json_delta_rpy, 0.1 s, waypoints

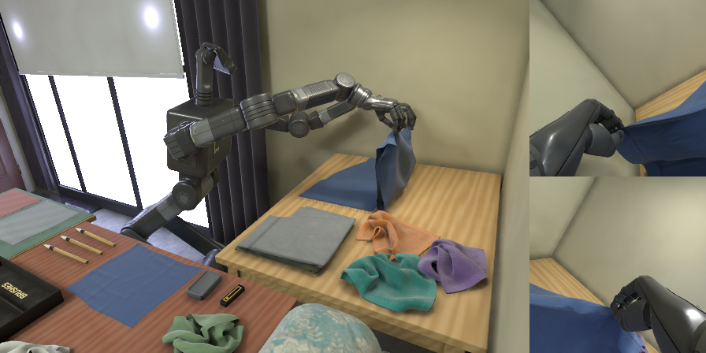R 766 -66 1053, 39 -4 -92, 91 -9 40, 0, tips 16 49 121, 22 57 126, 4 54 124, -12 50 122, -27 52 109. L 836 269 959, 46 -4 -89, -88 8 -46, 0, tips 17 -48 121, 22 -59 126, 3 -54 124, -13 -50 122, -27 -52 109. Base. Camera 694 -1288 1413, -28 88 -40, 96 27 -7

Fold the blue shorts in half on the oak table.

{"right": {"position": {"x": -22.7, "y": 6.4, "z": -35.4}, "rotation": {"roll": 0.0, "pitch": 1.5, "yaw": 0.0}, "thumb": {"thumb_x": 5.0, "thumb_y": 30.4, "thumb_z": -19.9}, "index": {"index_x": -2.1, "index_y": -23.9, "index_z": -11.3}, "middle": {"middle_x": 0.6, "middle_y": -9.8, "middle_z": -4.8}, "ring": {"ring_x": 0.0, "ring_y": 0.8, "ring_z": -0.1}, "little": {"little_x": -0.8, "little_y": 0.9, "little_z": 0.0}}, "left": {"position": {"x": -16.3, "y": 6.0, "z": -19.4}, "rotation": {"roll": -0.1, "pitch": 0.6, "yaw": 0.1}, "thumb": {"thumb_x": 3.8, "thumb_y": -29.8, "thumb_z": -19.2}, "index": {"index_x": -2.4, "index_y": 26.4, "index_z": -12.3}, "middle": {"middle_x": 1.1, "middle_y": 8.9, "middle_z": -4.7}, "ring": {"ring_x": 0.0, "ring_y": -0.4, "ring_z": 0.0}, "little": {"little_x": -0.4, "little_y": -0.4, "little_z": 0.0}}, "base": {"forward": 0.5, "left": -0.1, "turn_left": 0.0}}
